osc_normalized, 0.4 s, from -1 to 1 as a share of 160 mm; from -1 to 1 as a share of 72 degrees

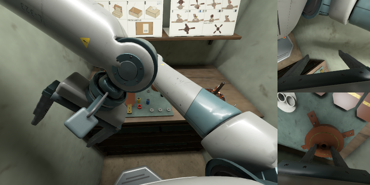R 844 96 61, 37 4 -93, -11 99 0, 60. L 276 148 290, 2 71 -70, 30 67 68, 128. Base. Camera 135 -15 555, 67 -13 -73, -19 -98 0

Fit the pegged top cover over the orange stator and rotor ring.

[0.002, -0.001, 0.002, 0.000, 0.000, 0.000, 0.62, 0.000, 0.000, 0.000, 0.000, 0.000, 0.000, -1.00, 0.000, 0.000, 0.000]
